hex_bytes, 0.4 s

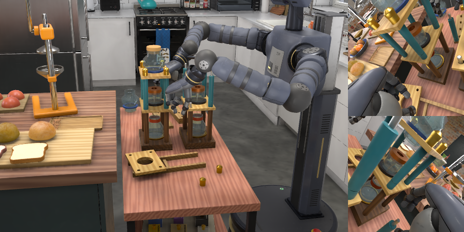R -37 524 1643, -21 96 -16, -73 -26 -63, 40, tips 15 20 125, 24 74 126, 6 74 125, -10 40 66, -21 40 59. L 19 497 1326, 0 100 0, 87 0 -50, 7, tips 15 -31 124, 16 -62 125, 7 -43 74, -10 -40 66, -22 -39 60. Base. Camera 699, 0 36 93, 100 0 0

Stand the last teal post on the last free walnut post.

81C7779E9821818805B7F80085B8008007A68078007AE801800800800800800800800800800800800800ED8800800800800800800800800800800800800800800800800800800
